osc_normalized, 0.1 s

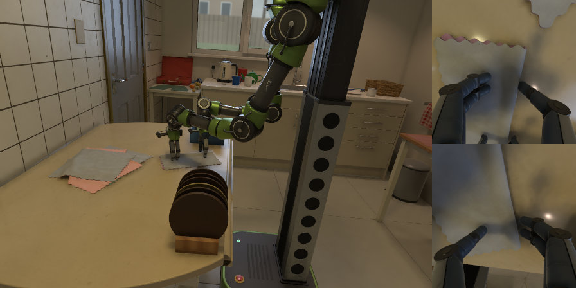R 383 -144 800, 0 1 -100, 27 -96 -1, 55, tips 0 -38 146, 12 35 147, -12 34 147. L 528 -75 799, 0 0 -100, 41 -91 0, 44, tips 0 32 145, 12 -30 147, -12 -30 147. Base. Camera 273 1120 1342, 4 -93 -36, -100 -6 6

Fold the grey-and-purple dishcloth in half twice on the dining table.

[0.003, -0.009, 0.000, -0.001, 0.005, -0.010, 0.00, 0.000, 0.000, 0.000, 0.000, 0.000, 0.000, 0.000, 0.000, 0.000, 0.002, -0.007, 0.003, 0.000, 0.000, 0.000, 0.23, 0.000, 0.000, 0.000, 0.000, 0.000, 0.000, 0.000, 0.000, 0.000, 0.000, 0.000, 0.000]
